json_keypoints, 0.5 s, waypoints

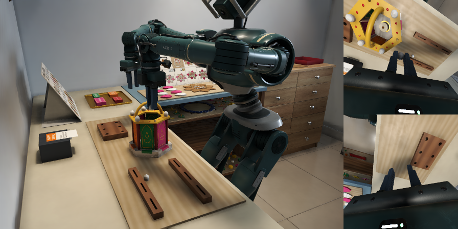R 404 -266 992, -1 0 -100, 87 50 -1, 34. L 443 84 1003, 1 1 -100, -21 98 0, 17. Base. Camera 754 944 1294, -39 -86 -34, -91 41 -1
{"right": {"points": [404.5, -265.7, 1111.8, 380.2, -279.3, 992.0, 427.1, -252.4, 991.7]}, "left": {"points": [441.7, 83.5, 1122.5, 438.9, 102.2, 1002.6, 446.6, 66.4, 1002.4]}, "base": [0.0, 0.0, 0.000]}

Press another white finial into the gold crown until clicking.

{"right": {"points": [404.5, -265.8, 1111.8, 380.3, -279.4, 992.0, 427.2, -252.5, 991.7]}, "left": {"points": [424.2, 63.3, 1084.5, 422.7, 74.0, 964.6, 426.2, 53.8, 964.5]}}
